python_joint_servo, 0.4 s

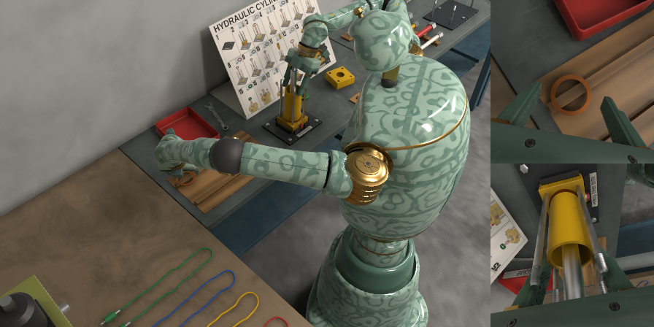R joints 109 78 -103 130 -104 72 -36, 404 -249 174, 19 40 -90, -91 41 -1, 59. L joints 108 16 -143 59 -33 46 -75, 641 136 58, 15 -41 -90, -93 -37 1, 80. Torso joints 308. Base. Camera -11 1058 1271, 29 -62 -73, -92 -39 -4
right.servo_j([1.905, 1.361, -1.797, 2.275, -1.808, 1.257, -0.622])
right.gripper.move(0.059)
left.servo_j([1.885, 0.277, -2.498, 1.036, -0.574, 0.797, -1.302])
left.gripper.move(0.080)
torso.move(0.308)
base.move(0.000, 0.000, 0.000)

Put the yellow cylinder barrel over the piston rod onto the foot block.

right.servo_j([1.904, 1.364, -1.796, 2.275, -1.806, 1.257, -0.627])
right.gripper.move(0.049)
left.servo_j([1.783, 0.363, -2.231, 1.029, -0.962, 0.884, -1.154])
torso.move(0.309)
